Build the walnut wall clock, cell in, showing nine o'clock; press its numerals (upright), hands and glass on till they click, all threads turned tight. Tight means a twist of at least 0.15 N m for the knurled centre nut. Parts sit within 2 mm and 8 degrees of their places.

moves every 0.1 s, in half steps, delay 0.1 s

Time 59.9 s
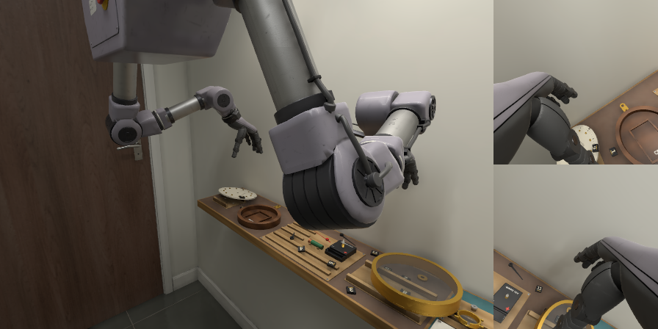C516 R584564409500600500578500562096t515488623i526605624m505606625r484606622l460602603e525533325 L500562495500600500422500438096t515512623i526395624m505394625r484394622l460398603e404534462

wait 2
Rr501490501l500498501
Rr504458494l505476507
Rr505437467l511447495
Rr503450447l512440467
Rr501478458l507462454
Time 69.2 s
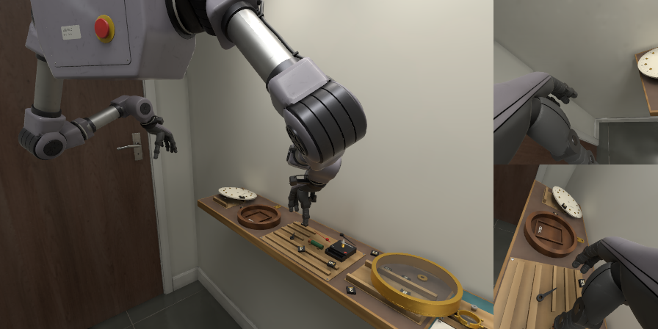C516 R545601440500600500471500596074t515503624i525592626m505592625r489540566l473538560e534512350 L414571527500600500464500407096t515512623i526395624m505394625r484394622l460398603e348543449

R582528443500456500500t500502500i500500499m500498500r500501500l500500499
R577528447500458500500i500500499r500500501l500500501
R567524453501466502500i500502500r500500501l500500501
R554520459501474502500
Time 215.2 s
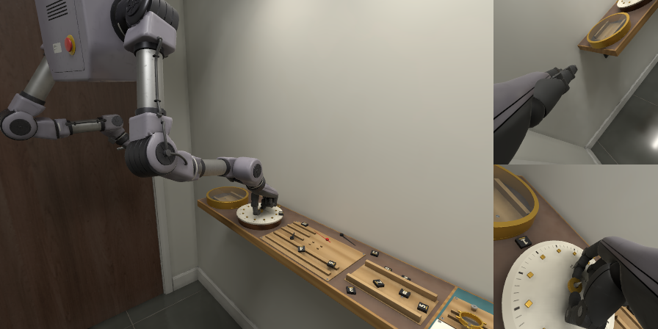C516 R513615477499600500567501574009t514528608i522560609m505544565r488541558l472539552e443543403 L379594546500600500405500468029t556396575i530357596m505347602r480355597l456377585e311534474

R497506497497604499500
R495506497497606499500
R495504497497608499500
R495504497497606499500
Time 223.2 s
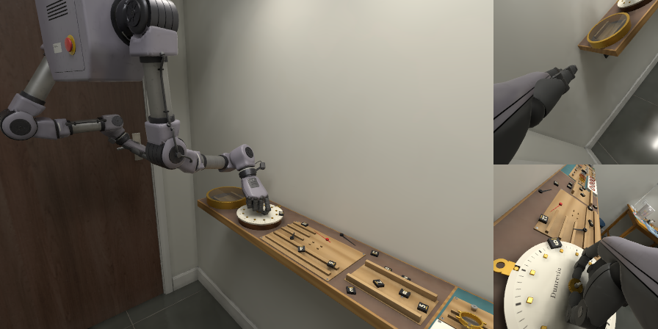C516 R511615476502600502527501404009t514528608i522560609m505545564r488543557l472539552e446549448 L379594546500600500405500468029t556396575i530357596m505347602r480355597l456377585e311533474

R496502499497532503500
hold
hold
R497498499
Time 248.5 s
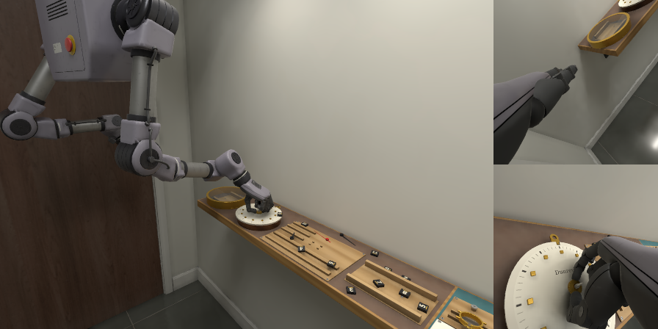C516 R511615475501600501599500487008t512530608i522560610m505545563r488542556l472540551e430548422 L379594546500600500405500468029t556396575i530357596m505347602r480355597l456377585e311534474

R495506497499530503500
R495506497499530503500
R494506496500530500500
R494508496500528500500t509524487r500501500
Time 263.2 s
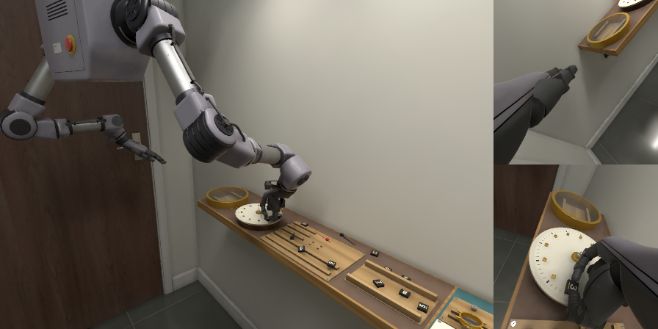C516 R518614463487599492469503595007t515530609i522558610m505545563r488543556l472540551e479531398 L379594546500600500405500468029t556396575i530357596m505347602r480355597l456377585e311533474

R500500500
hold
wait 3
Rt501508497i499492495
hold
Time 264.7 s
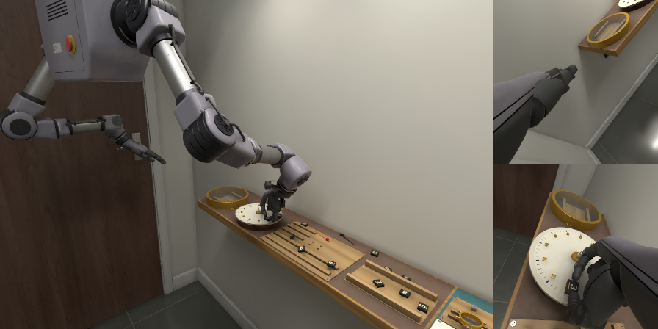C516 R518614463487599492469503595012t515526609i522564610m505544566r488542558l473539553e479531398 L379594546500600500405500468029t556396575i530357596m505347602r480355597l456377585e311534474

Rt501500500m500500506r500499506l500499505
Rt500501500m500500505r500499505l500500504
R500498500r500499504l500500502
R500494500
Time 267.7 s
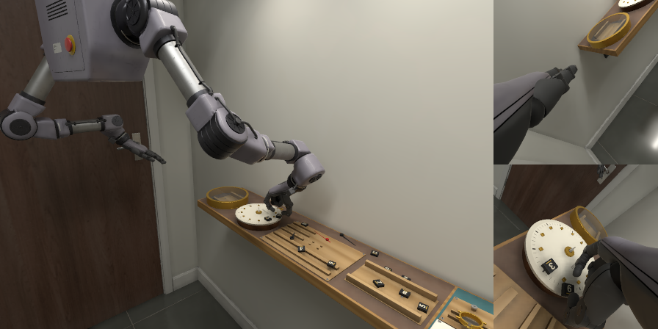C516 R528611469504599514429493570014t515526609i523566610m505543574r489540566l473538560e486531406 L379594546500600500405500468029t556396575i530357596m505347602r480355597l456377585e311534474

R500512500499498498500
R500512500
R500510500
R500508500
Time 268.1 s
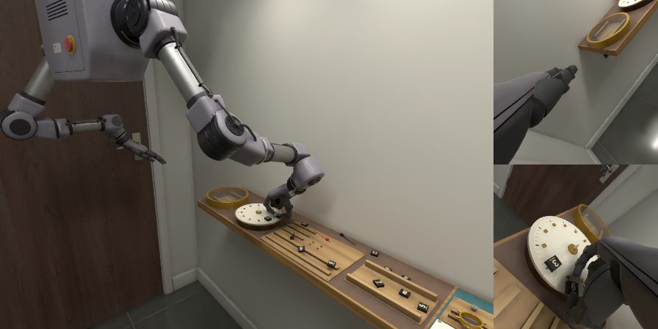C516 R528614469505599514428494569014t515526609i523566610m505543574r489540566l473538560e485532408 L379594546500600500405500468029t556396575i530357596m505347602r480355597l456377585e311534474

hold
R500502500
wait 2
Rt500501500i500498500
Rt500504500i499495500
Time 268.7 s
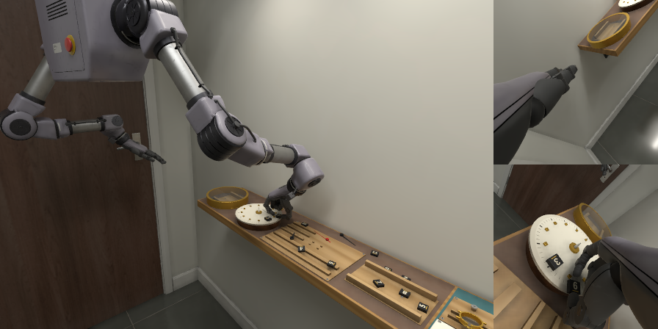C516 R528615469505599514428494569013t515526609i523566610m505543574r489540566l473538560e485532409 L379594546500600500405500468029t556396575i530357596m505347602r480355597l456377585e311534474

Rt500505500i499494500
Ri499494500
Ri499494500
Rt500499499i500499499
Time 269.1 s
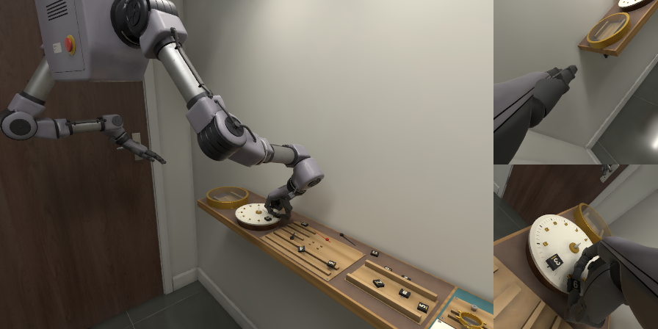C516 R528615469505599514428494569007t515530609i522560610m505543574r489540566l473538560e485532409 L379594546500600500405500468029t556396575i530357596m505347602r480355597l456377585e311534474

Rt501502498i500497497m500500499r500500499l500500498
Rt501505497i499495496m500500497r500500497
Rt501506497l500500497
Rt501508497i500493497m500500497r500500497
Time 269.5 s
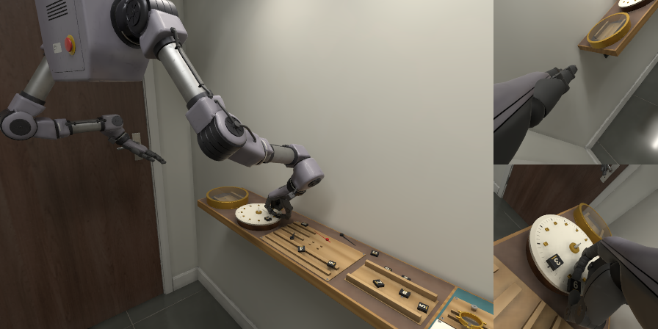C516 R528615469505599513428494569006t515530608i522559609m505543572r489540564l473538558e485532409 L379594546500600500405500468029t556396575i530357596m505347602r480355597l456377585e311534474

Rt501507498m500500497r500500497l500500498
Rm500500497l500500498
Ri499493497m500500497r500500497l500500498
Rm500500497l500500498
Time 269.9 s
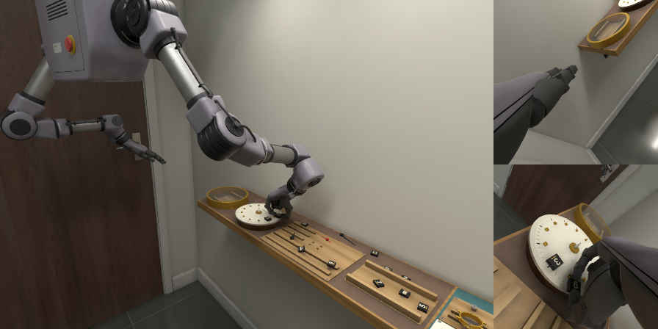C516 R528615469505599514428494569005t515531608i522559609m505543568r489540561l473538555e485532409 L379594546500600500405500468029t556396575i530357596m505347602r480355597l456377585e311534474

R500492500m500500497r500501497l500501498
R499482498
R480474498m500501498r500501498l500501498
R453472499
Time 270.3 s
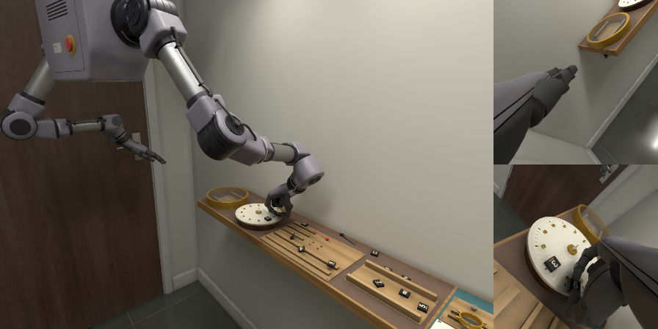C516 R527611469505599514428494570006t515531608i522558610m505544565r488541557l473539553e485531405 L379594546500600500405500468029t556396575i530357596m505347602r480355597l456377585e311534474

R425482495501506502500
R406490495501516502500m500501499r500501499l500501499
R423498496501538502500
R451500499501564502500
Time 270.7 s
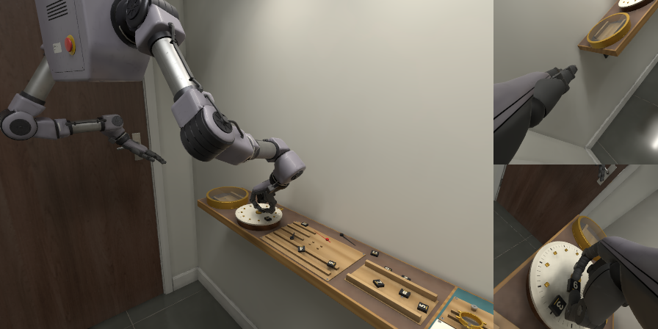C516 R512609468506599513434494575006t515531608i522558610m505545563r488542556l472540551e479529394 L379594546500600500405500468029t556396575i530357596m505347602r480355597l456377585e311534474

R477500501501578502500
R482500502500584500500
R484502501500584500500
R484502503502584499500
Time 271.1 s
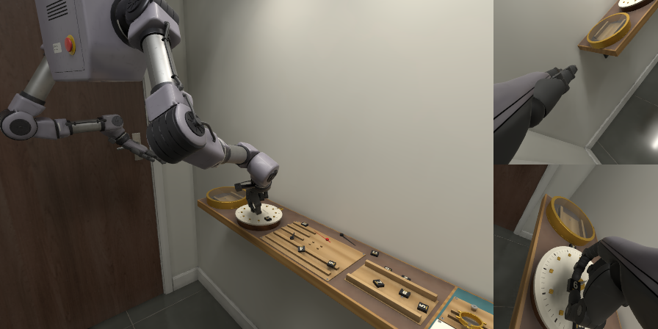C516 R506609467510599507492494599006t515531608i522558610m505545563r488542556l472540551e460528383 L379594546500600500405500468029t556396575i530357596m505347602r480355597l456377585e311534474

R486502502501582497500
R486502502499584498500
R485504501497584499500
R487504500497586499500
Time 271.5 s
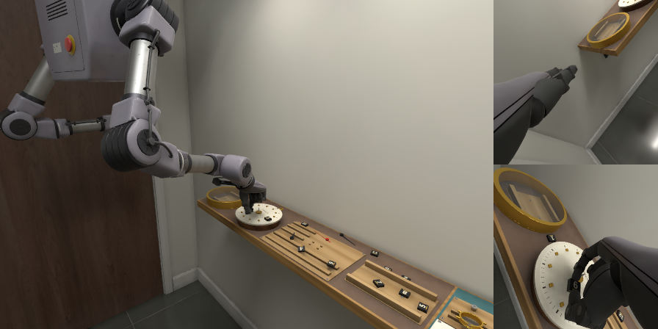C516 R503609467512599500548494587006t515531608i522558610m505545563r488542556l472540551e435535389 L379594546500600500405500468029t556396575i530357596m505347602r480355597l456377585e311534474

R486504502499584498500
R486504502499582496500
R486506502497576497500
R486508502497570499500
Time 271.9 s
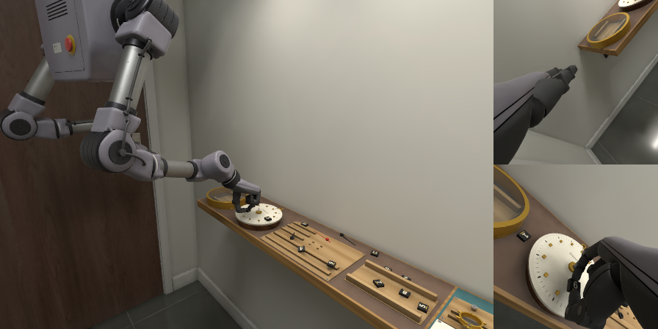C516 R501609467511599494585494552006t515531608i522558610m505545563r488542556l472540551e422539400 L379594546500600500405500468029t556396575i530357596m505347602r480355597l456377585e311534474

R488510502497550499500
R487514500497532499500
R491512499498516501500
R496506499
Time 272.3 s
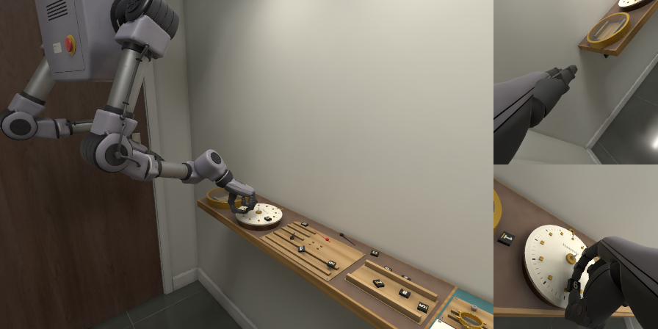C516 R498612467509599489597494522006t515531608i522558610m505545563r488542556l472540551e415542412 L379594546500600500405500468029t556396575i530357596m505347602r480355597l456377585e311534474

hold
hold
hold
R501502502502498499500
R501506502506498500500
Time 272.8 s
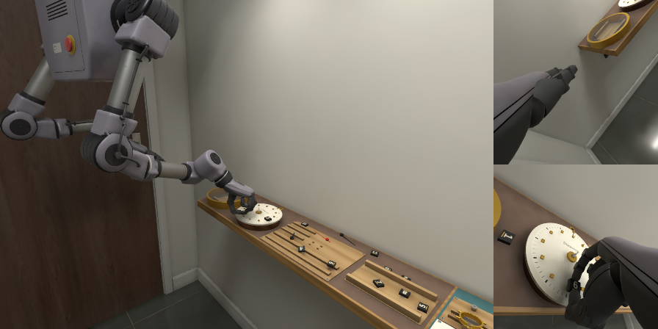C516 R498612468509599490597494522006t515531608i522558610m505545563r488542556l472540551e415542412 L379594546500600500405500468029t556396575i530357596m505347602r480355597l456377585e311534474

R501508502506498500500
R500508500
R500508500
R500508500
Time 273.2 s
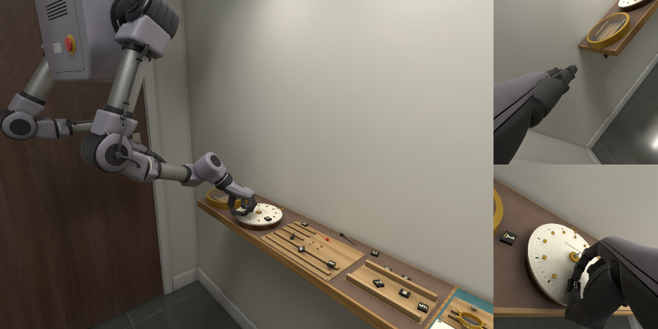C516 R498613468509599492597493522006t515531608i522558610m505545563r488542556l472540551e415542411 L379594546500600500405500468029t556396575i530357596m505347602r480355597l456377585e311534474

R500508500
R500506500
R500504500
hold
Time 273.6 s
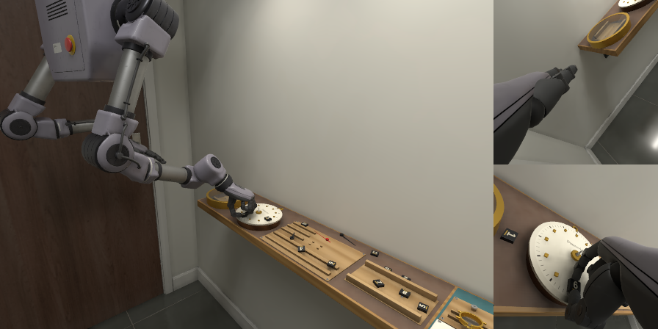C516 R498615468509599492597493523006t515531608i522558610m505545563r488542556l472540551e416542411 L379594546500600500405500468029t556396575i530357596m505347602r480355597l456377585e311534474

hold
Rt500504499i500495498
Rt500501500i500499500
Rt500499500i500501500
R500502500
Rt500499500i500501500
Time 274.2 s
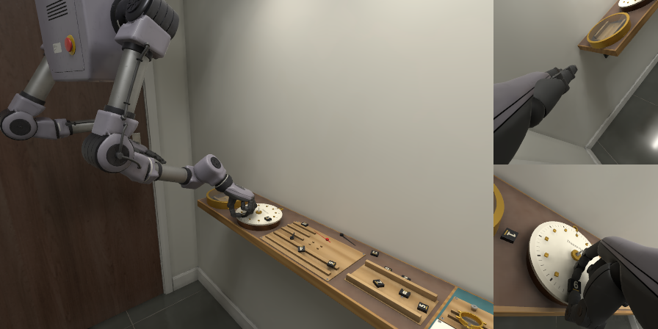C516 R498615468509599492597493523008t515529608i522560610m505545563r488542556l472540551e416542411 L379594546500600500405500468029t556396575i530357596m505347602r480355597l456377585e311534474

Rt500499500i500501500
Rt500495500i500504500
Rt501491502i501509500m500499504r500499504l500499503
Rt501492501i501507500m500498507r500498506l500499504
Rt501494500m500498508r500497507l500499504
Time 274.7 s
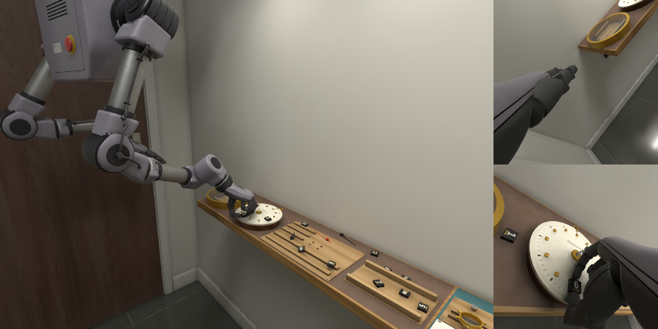C516 R498615468509599492597493523017t515524608i523566610m505544565r488542558l472539553e416542411 L379594546500600500405500468029t556396575i530357596m505347602r480355597l456377585e311534474

R498498501m500500506r500499506l500499504
R500488500t500498500m500500504r500500504l500499504
R506478494500496500500t500501501
R520476479497488499500t500504501r500500501l500499502
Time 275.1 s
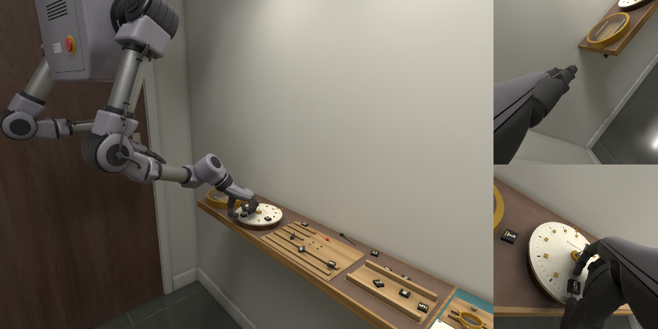C516 R498614468509599492597493522021t516520608i523568610m505543573r489540565l473538557e416542411 L379594546500600500405500468029t556396575i530357596m505347602r480355597l456377585e311534474

R534478463497472499500t500505500m500500501
R546486453496452499500
R550492448495434497500
R549496450494428496500
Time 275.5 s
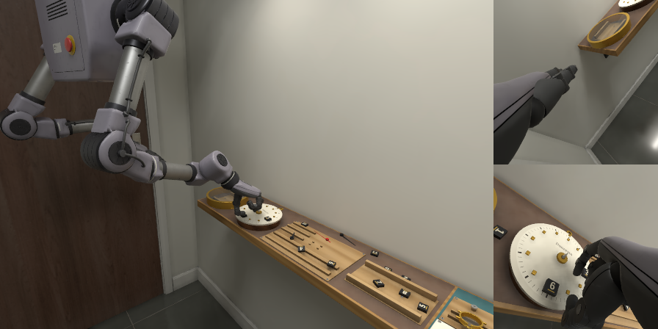C516 R504610462511599492591493541017t516524609i523568610m505543574r489540566l473537559e424539399 L379594546500600500405500468029t556396575i530357596m505347602r480355597l456377585e311533474

R544498454494426496500
R541500457492424496500
R539500458492426496500
R536500463495432497500
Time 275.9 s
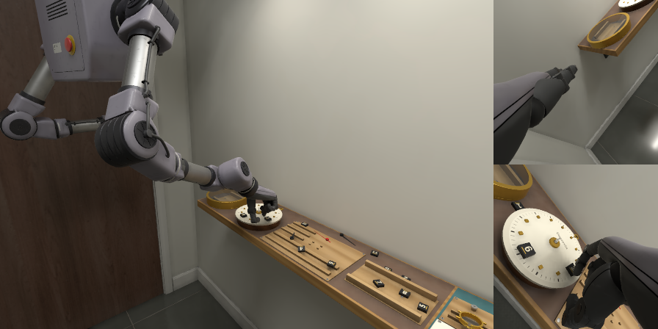C516 R514609452517598495556494582016t516524608i523568610m505543574r489540566l473537559e445528379 L379594546500600500405500468029t556396575i530357596m505347602r480355597l456377585e311533474

R533500466495436497500
R530500469495444497500
R526500470495448497500
R524502471493450498500
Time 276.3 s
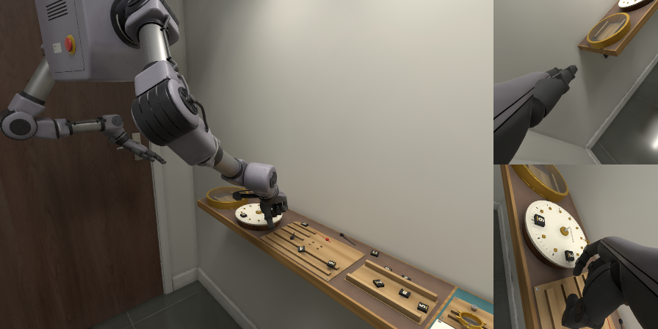C516 R522609444521598501509497600016t516525608i523568610m505543574r489540566l473537559e472511371 L379594546500600500405500468029t556396575i530357596m505347602r480355597l456377585e311533474

R526502470493448498500
R528500470495446497500
R530498469496444499500
R536502463495436497500
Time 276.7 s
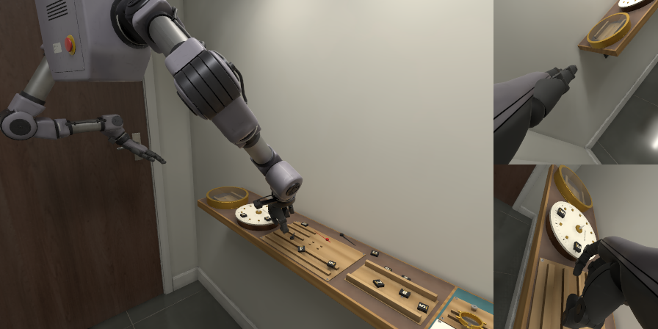C516 R527609439523597504477501597016t516525608i523568610m505543574r489540566l473537559e485503373 L379594546500600500405500468029t556396575i530357596m505347602r480355597l456377585e311533474

R543504458494432496500
R544510454495436497500
R542518455493446498500
R527528468496466499500
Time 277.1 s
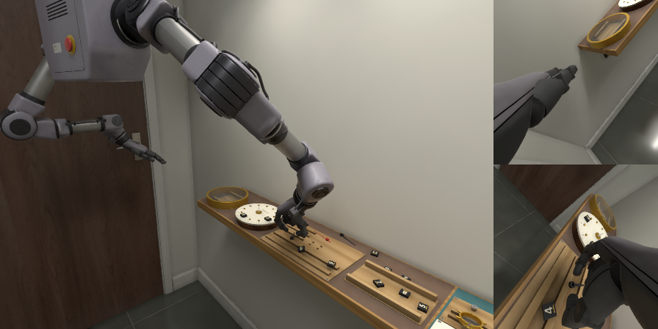C516 R536610430523597512436506577016t516525608i523568610m505543574r489540566l473537559e492506380 L379594546500600500405500468029t556396575i530357596m505347602r480355597l456377585e311533474

R511530484497484499500
R503522495498496501500
hold
R500502500
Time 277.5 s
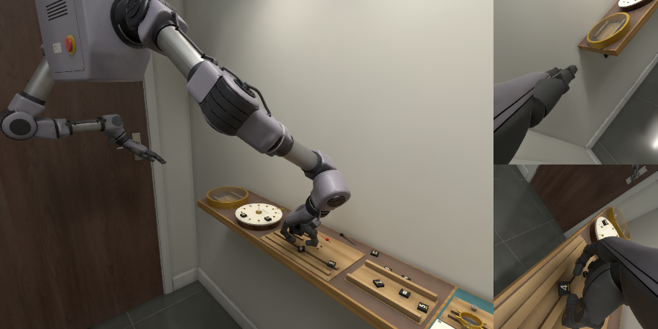C516 R540615426521597514425507565016t516525608i523568610m505543574r489540566l473537559e491514388 L379594546500600500405500468029t556396575i530357596m505347602r480355597l456377585e311534474

hold
hold
R500502500
R501504502499500498500
R501508502
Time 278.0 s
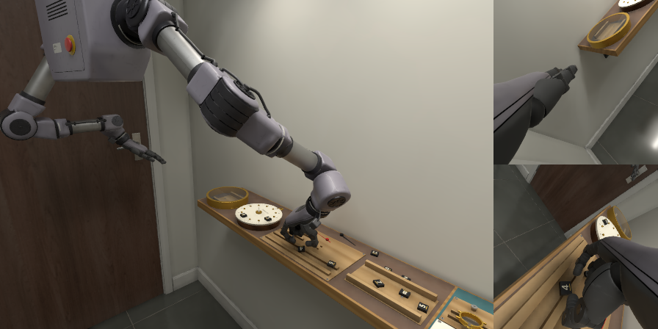C516 R540615426521597513425508566016t516525608i523568610m505543574r489540566l473537559e491514388 L379594546500600500405500468029t556396575i530357596m505347602r480355597l456377585e311534474

R498510501
R498512501
R500514500
R500512500
